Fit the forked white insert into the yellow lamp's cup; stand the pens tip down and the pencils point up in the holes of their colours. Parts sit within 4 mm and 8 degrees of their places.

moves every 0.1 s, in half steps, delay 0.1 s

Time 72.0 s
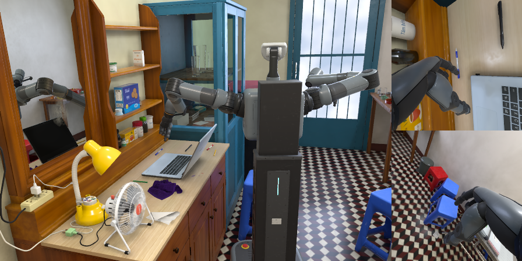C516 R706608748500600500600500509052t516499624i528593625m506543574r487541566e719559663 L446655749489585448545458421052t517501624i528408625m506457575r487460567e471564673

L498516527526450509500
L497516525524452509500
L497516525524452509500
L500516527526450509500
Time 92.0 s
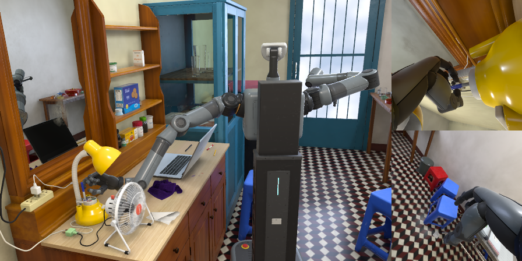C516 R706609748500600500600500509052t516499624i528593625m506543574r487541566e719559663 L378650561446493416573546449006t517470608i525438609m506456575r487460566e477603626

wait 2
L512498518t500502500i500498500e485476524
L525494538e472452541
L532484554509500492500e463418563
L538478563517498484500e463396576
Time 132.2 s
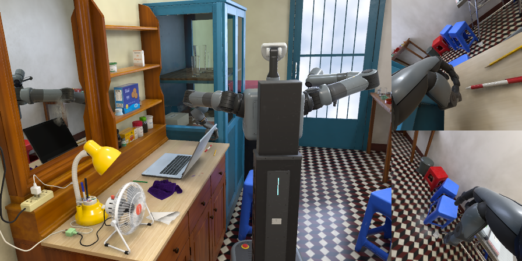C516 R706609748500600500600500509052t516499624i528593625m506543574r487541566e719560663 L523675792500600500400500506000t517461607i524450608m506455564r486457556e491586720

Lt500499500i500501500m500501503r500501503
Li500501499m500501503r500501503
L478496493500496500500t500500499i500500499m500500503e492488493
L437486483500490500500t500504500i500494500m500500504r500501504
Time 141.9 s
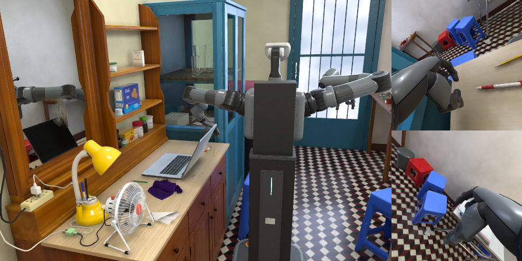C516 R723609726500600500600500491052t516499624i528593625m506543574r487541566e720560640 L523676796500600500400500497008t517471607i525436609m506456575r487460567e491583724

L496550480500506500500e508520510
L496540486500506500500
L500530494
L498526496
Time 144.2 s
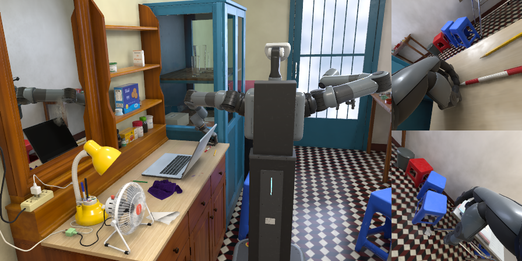C516 R723609726500600500600500491052t516499624i528593625m506543574r487541566e720560640 L522687793500600500400500501000t517461607i524449609m506456575r487460567e493588725

Lt501497498i500505497m500500497r500500497
hold
Lm500500497r500500497
Lm500500497r500500497
Lm500500497r500500497
Lm500500497r500500497
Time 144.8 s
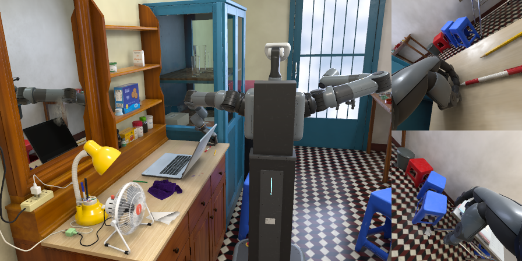C516 R723609726500600500600500491052t516499624i528593625m506543574r487541566e720560640 L522687793500600500400500501000t517461607i524450608m506456571r487459562e493588725

Lm500500497r500500497
L497494499m500500497
L497486499m500500497r500499498
L500476500m500500497r500499498
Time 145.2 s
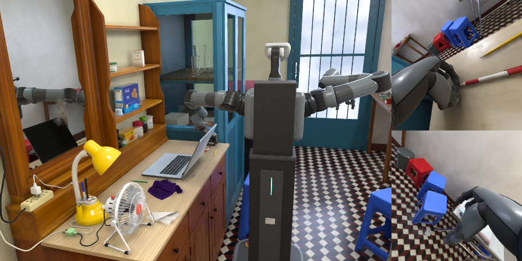C516 R723609726500600500600500491052t516499624i528593625m506543574r487541566e720560640 L522686792500600500400500501000t517461607i524450608m506456567r487459559e493588725

L502468499m500499498
L501452502m500499498r500499499
L501446502r500499499
L500464500
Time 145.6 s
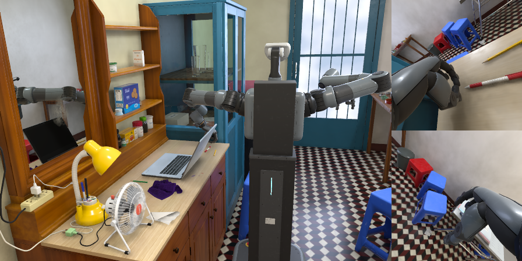C516 R723609726500600500600500491052t516499624i528593625m506543574r487541566e720560640 L522679793500600500400500501000t517461607i524450608m506455564r487458557e491584723

Lr500499500
Lt500499500i500502500m500500501r500500501
Lm500501503r500501502
L498498494t500500499i500501499m500501504r500501503
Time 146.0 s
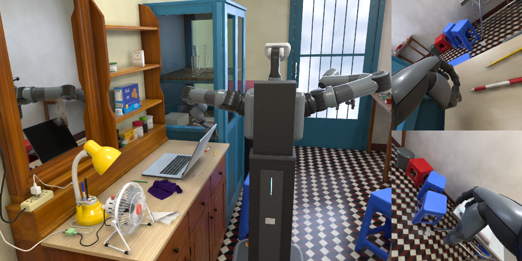C516 R723609726500600500600500491052t516499624i528593625m506543574r487541566e720560640 L522675793500600500400500501000t517461607i524450609m506455564r486457557e490582722

L490484470500502500500t500502500i500497500m500501504r500501504
L481472445500504500500t500507501i501490500m500500506r500501505e472462460
L476468432500504500500t500509502i501487500m500500506r500501506
L476472436500504500500t500508500i501489500m500500506r500501505
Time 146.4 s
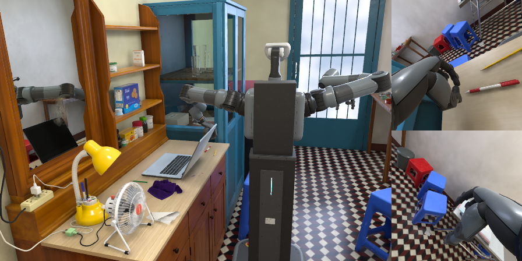C516 R723609726500600500600500491052t516499624i528593625m506543574r487541566e720560640 L520672787500600500400500503000t517464607i525447609m506456569r487459561e486577717

L484484461
R501500502 Lr500500502
hold
R502500499
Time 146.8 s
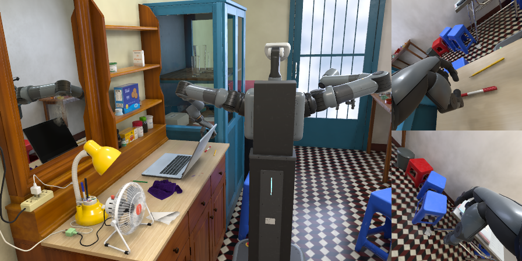C516 R723608726500600500600500491052t516499624i528593625m506543574r487541566e720560640 L516668778500600501400500505009t517471607i526436609m506456575r487460567e482573709

R501500497
hold
R498500501
R499500503 L498512496
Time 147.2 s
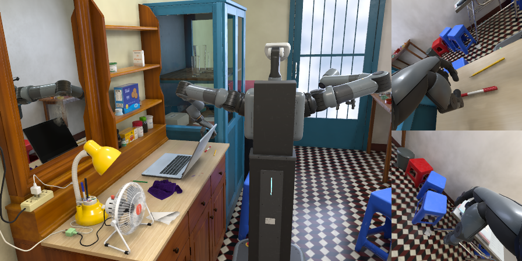C516 R723609726500600500600500491052t516499624i528593625m506543574r487541566e720560640 L516668778500600500400500505009t517472607i526436609m506456575r487460567e482573710

L495536487
L493552479
L493556479
L494552481
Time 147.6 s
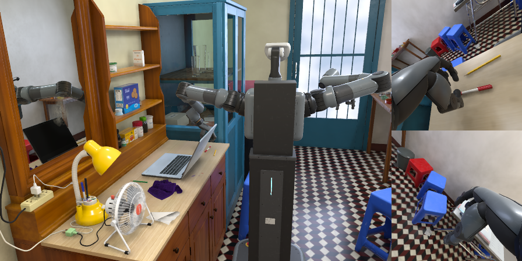C516 R723609726500600500600500491052t516499624i528593625m506543574r487541566e720560640 L516674775500600500400500505009t517472607i526436609m506456575r487460567e482575710

L495544487
L499534492
L501526497
L499518498
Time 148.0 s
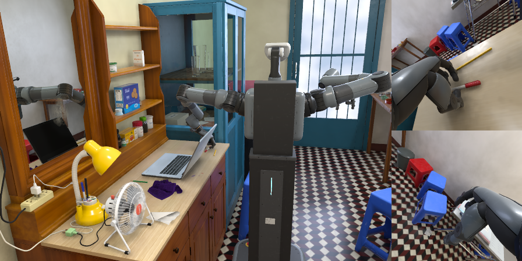C516 R723609726500600500600500491052t516499624i528593625m506543574r487541566e720560640 L515684772500600500400500505009t517472607i526436609m506456575r487460567e483579712

L500508500
hold
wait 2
Lt500496501i499504501
hold
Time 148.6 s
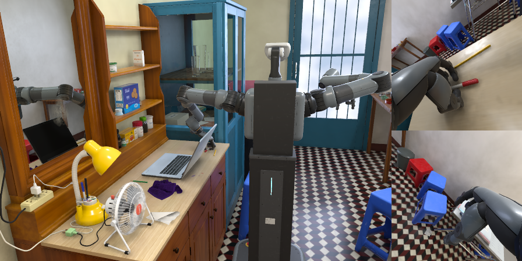C516 R723609726500600500600500491052t516499624i528593625m506543574r487541566e720560640 L515687772500600500400500505009t517471607i526436609m506456575r487460567e483580712

Li499505500
Lt500498500i499505500
Li499505500
Lt500498500i499505500
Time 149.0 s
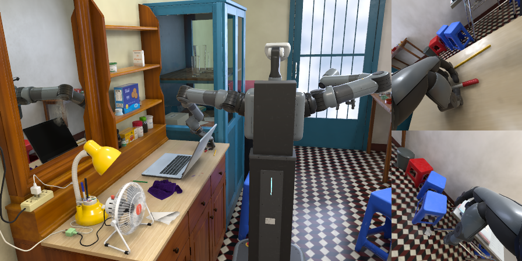C516 R723609726500600500600500491052t516499624i528593625m506543574r487541566e720560640 L515687772500600500400500505001t517467607i525442609m506456575r487460567e483580712

Lt500497500i499505500
Lt500496500i499505500
Lt500500499i500501499
Lt501498499i500502498m500500498r500500498
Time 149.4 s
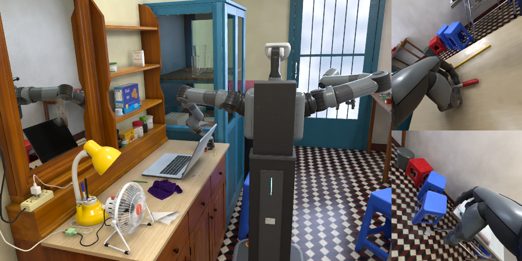C516 R723609726500600500600500491052t516499624i528593625m506543574r487541566e720560640 L515686772500600500400500505000t517466608i524447609m506456575r487460567e483580712

Lt501497498i500503497m500500497r500500497
Lm500500497
Lt501496499i500504499m500500497r500500497
Lm500500497r500500497
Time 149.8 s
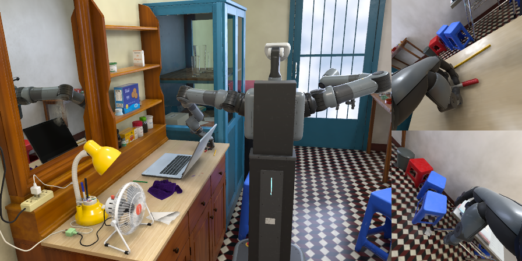C516 R723609726500600500600500491052t516499624i528593625m506543574r487541566e720560640 L515687772500600500400500505000t517466607i525447608m506456572r487460564e483580712

Lm500500497r500500497
hold
Lt501495499m500500497r500500497
L500498500
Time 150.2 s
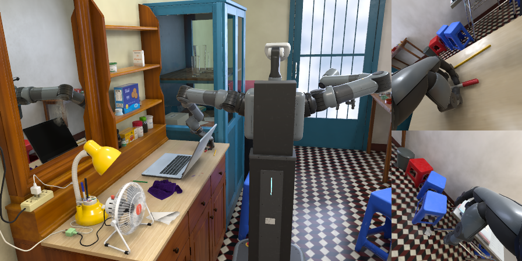C516 R723609726500600500600500491052t516499624i528593625m506543574r487541566e720560640 L515687772500600500400500505000t517466607i524447609m506456568r487460561e483580712

L500490500
L500480500i500504497m500500497r500499498
L500472500e498482496
L500462500
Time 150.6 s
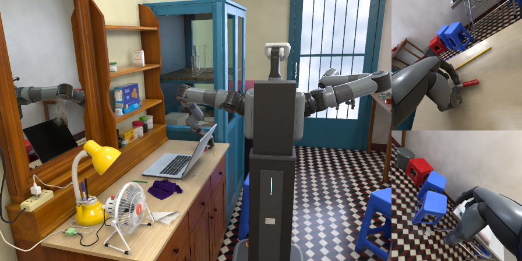C516 R723609726500600500600500491052t516499624i528593625m506543574r487541566e720560640 L515684772500600500400500505000t517465607i524447609m506456565r487459558e483579711

L500446500t501497498m500499499r500499499
L500452500
L500476500
hold
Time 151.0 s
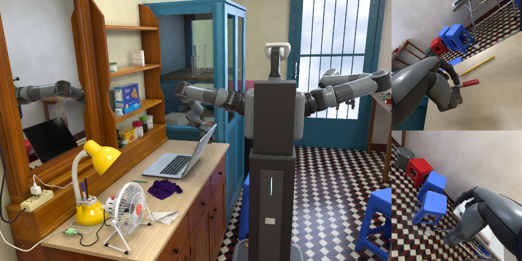C516 R723609726500600500600500491052t516499624i528593625m506543574r487541566e720559640 L514674772500600500400500505000t517465607i524447609m506455563r487458557e481573708

hold
hold
hold
R501500497 L502500499 B500500504
